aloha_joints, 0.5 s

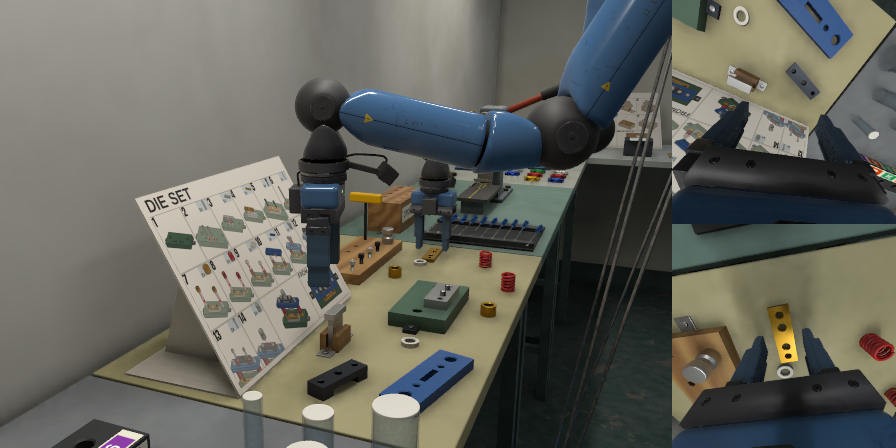R joints 19 -2 90 0 -87 -95, 398 -327 31, 0 0 -100, -97 25 0, 50. L joints 7 22 81 0 -103 -7, 565 271 162, 0 0 -100, 0 100 0, 94. Torso joints 807. Base. Camera 440 1158 450, 12 -96 -25, -99 -12 0
[0.114, 0.385, 1.418, 0.000, -1.803, -0.115, 1.00, 0.337, -0.041, 1.562, 0.000, -1.525, -1.654, 0.53, 0.807, 0.000, 0.000, 0.000]

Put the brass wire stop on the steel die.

[0.114, 0.385, 1.418, 0.000, -1.803, -0.114, 1.00, 0.334, -0.034, 1.500, -0.001, -1.465, -1.658, 0.11, 0.807, 0.000, 0.000, 0.000]
